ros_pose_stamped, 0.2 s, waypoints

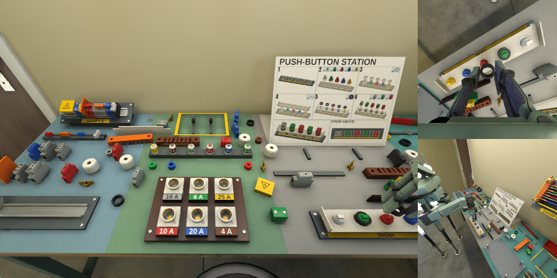R 568 -284 103, 0 1 -100, 12 99 1, 30. Base. Camera 232 31 484, 67 27 -69, 38 -93 0
pose: {position: {x: 0.5681, y: -0.2839, z: 0.1028}, orientation: {x: -0.060, y: -0.998, z: -0.005, w: 0.001}}
gripper: {position: 0.0297}
base: {forward: 0.0000, left: 0.0000, turn_left: 0.000}

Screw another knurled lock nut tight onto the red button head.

pose: {position: {x: 0.5679, y: -0.2915, z: 0.0838}, orientation: {x: -0.046, y: -0.999, z: -0.003, w: -0.002}}
gripper: {position: 0.0203}
base: {forward: 0.0000, left: 0.0001, turn_left: 0.000}
